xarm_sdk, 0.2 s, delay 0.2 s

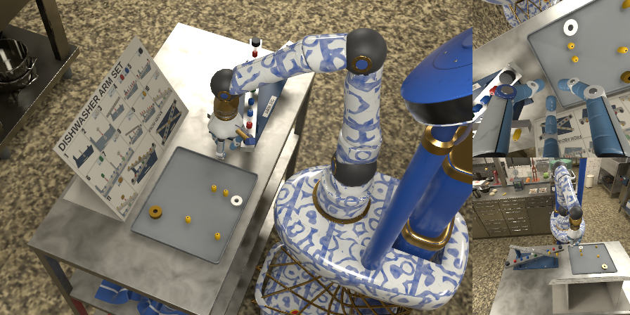R 397 25 128, 0 0 -100, 81 59 0, 25, tips 0 -20 146, 18 10 147, -18 10 147. Base. Camera 82 837 1360, 18 -53 -83, -93 -37 3
arm.set_servo_cartesian([396.6, 24.6, 128.3, -179.9, -0.2, 125.9])
arm.set_gripper_position(147)
arm.move_thumb(0.0, -20.4, 146.3)
arm.move_index(17.5, 10.5, 146.6)
arm.move_middle(-17.5, 9.9, 146.6)
base.move(0.0, 0.0, 0.0)

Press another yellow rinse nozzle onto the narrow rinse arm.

arm.set_servo_cartesian([402.7, 81.8, 84.0, -180.1, -0.4, 128.3])
arm.set_gripper_position(149)
arm.move_index(16.8, 9.9, 146.7)
arm.move_middle(-17.9, 10.0, 146.7)
base.move(0.0, -0.2, 0.0)
